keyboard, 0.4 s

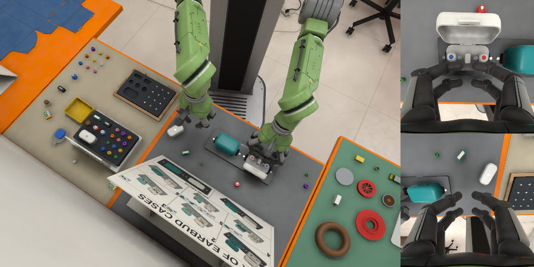R -12 747 330, 0 100 0, -85 0 53, 17, tips 18 -16 146, 18 16 147, -18 16 147, -18 -16 147. L 201 821 229, -16 95 -26, -85 0 53, 13, tips 18 15 130, 18 -14 130, -18 -15 131, -18 15 131. Base. Camera 853, 0 94 35, 100 0 0

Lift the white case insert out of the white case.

L> x10 thumb 0 -6 0 index 0 6 0 middle 0 6 0 ring 0 -7 0
